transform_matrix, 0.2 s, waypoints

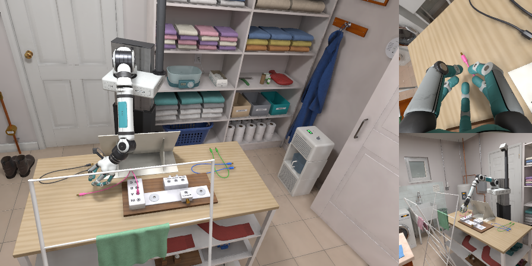R 692 81 88, 30 -56 -78, -37 68 -63, 29, tips 0 -22 147, 21 -7 147, 13 18 147, -13 18 147, -22 -7 147. Base. Camera 1565 613 1096, -82 -5 -57, -15 98 12
matrix: -0.881 -0.367 0.298 0.692 -0.473 0.684 -0.555 0.081 0.000 -0.630 -0.776 0.088; gripper: 0.029; thumb: 0.000 -0.022 0.147; index: 0.021 -0.007 0.147; middle: 0.013 0.018 0.147; ring: -0.013 0.018 0.147; little: -0.022 -0.007 0.147
base: 0.000 0.000 0.000

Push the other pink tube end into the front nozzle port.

matrix: -0.881 -0.366 0.299 0.702 -0.473 0.685 -0.555 0.066 -0.002 -0.630 -0.776 0.070; thumb: 0.000 -0.023 0.147; middle: 0.014 0.018 0.147
